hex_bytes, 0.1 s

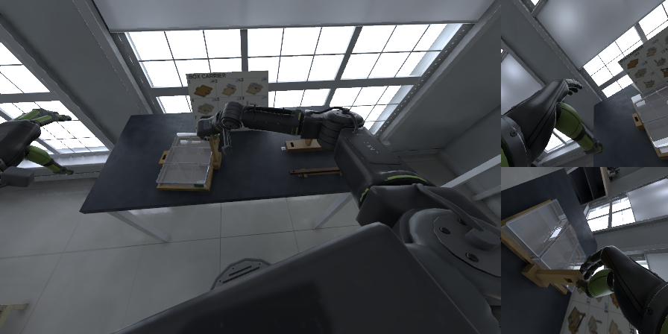R -163 484 510, -4 86 51, -100 -4 0, 7, tips 16 34 125, 22 56 125, 4 55 125, -10 43 56, -22 42 51. L -459 304 293, -7 82 57, 11 57 -81, 96, tips 15 20 118, 21 -114 120, 4 -114 121, -13 -115 117, -28 -112 97. Base. Camera 660, 0 80 59, 100 0 0

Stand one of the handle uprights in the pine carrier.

7F48017EE800800800FFF800800800800800800800800800800800800800800800800800800800800800000800800800800800800800800800800800800800800800800801803
